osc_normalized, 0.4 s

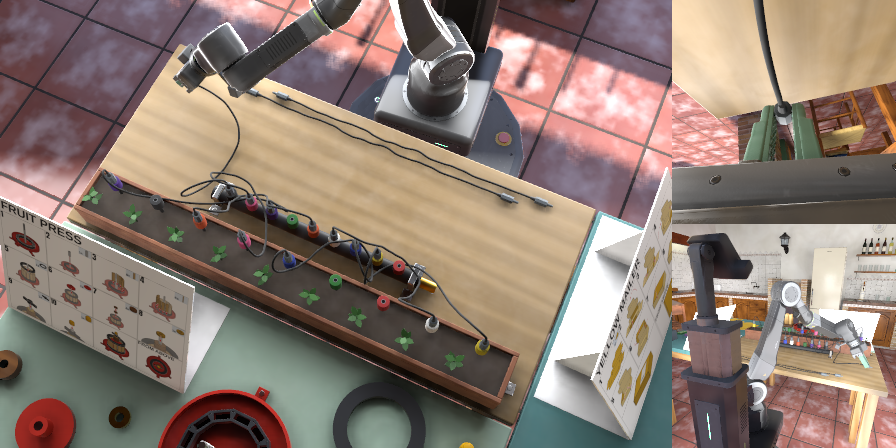R 357 -509 70, -2 -57 -82, 98 -17 10, 14. Base. Camera 1107 190 1519, -34 -16 -92, -36 93 -3

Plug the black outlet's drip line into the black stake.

[0.245, 0.066, 0.393, 0.326, -0.228, -0.201, 1.00, 0.000, 0.000, 0.000]
